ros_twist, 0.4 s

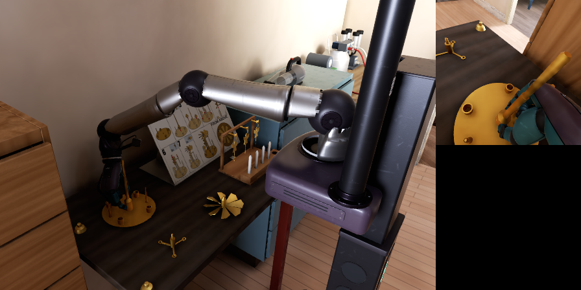R 571 273 31, -23 -26 -94, -36 92 -17, 9, tips 14 29 124, 15 62 125, 7 44 72, -10 40 63, -21 39 58. Base. Camera -196 796 740, 53 -69 -49, -79 -62 2

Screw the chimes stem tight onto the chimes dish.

twist: {linear: {x: 0.002, y: -0.004, z: 0.001}, angular: {x: 0.00, y: 0.00, z: -1.26}}
gripper: {position: 0.000}
thumb: {thumb_x: 0.000, thumb_y: -0.027, thumb_z: 0.010}
index: {index_x: -0.004, index_y: 0.027, index_z: 0.009}
middle: {middle_x: 0.000, middle_y: 0.001, middle_z: -0.012}
ring: {ring_x: 0.000, ring_y: 0.000, ring_z: -0.011}
little: {little_x: 0.000, little_y: 0.000, little_z: -0.007}
cmd_vel: {linear: {x: 0.000, y: 0.000}, angular: {z: 0.000}}
